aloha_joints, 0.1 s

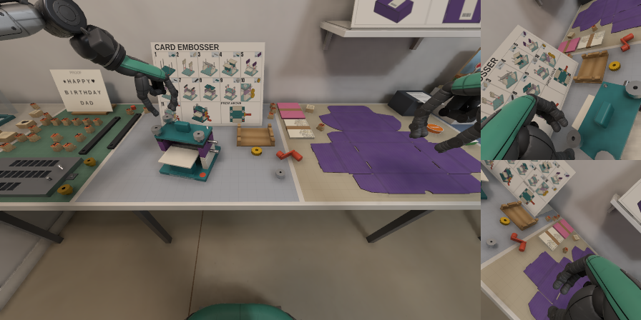R joints 108 99 -64 129 -84 79 -160, 421 -338 214, 0 0 -100, 98 20 0, 24, tips 15 27 125, 23 66 126, 6 67 126, -10 41 66, -21 39 59. L joints 135 53 -114 87 118 -57 -16, 614 215 166, -2 0 -100, -73 69 2, 32, tips 15 -24 124, 24 -71 126, 7 -70 125, -10 -40 66, -22 -39 60. Torso joints 151. Base. Head 0 32. Camera 197 0 389, 69 0 -72, 0 -100 0
[2.350, 0.933, -1.998, 1.527, 2.051, -0.987, -0.273, 0.33, 0.015, -0.024, 0.124, 0.024, -0.071, 0.126, 0.007, -0.070, 0.125, -0.010, -0.040, 0.066, -0.022, -0.039, 0.060, 1.892, 1.734, -1.112, 2.249, -1.463, 1.379, -2.785, 0.25, 0.015, 0.027, 0.125, 0.023, 0.066, 0.126, 0.006, 0.067, 0.126, -0.010, 0.041, 0.066, -0.021, 0.039, 0.059, 0.151, 0.000, 0.000, 0.000, -0.001, 0.553]

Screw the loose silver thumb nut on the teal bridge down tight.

[2.383, 0.932, -2.031, 1.564, 1.969, -0.955, -0.102, 0.33, 0.015, -0.023, 0.124, 0.024, -0.071, 0.125, 0.007, -0.070, 0.125, -0.010, -0.041, 0.065, -0.021, -0.039, 0.059, 1.892, 1.735, -1.112, 2.249, -1.462, 1.379, -2.785, 0.25, 0.015, 0.027, 0.125, 0.023, 0.066, 0.126, 0.006, 0.067, 0.126, -0.010, 0.041, 0.066, -0.021, 0.039, 0.059, 0.151, 0.000, 0.000, 0.000, 0.001, 0.553]
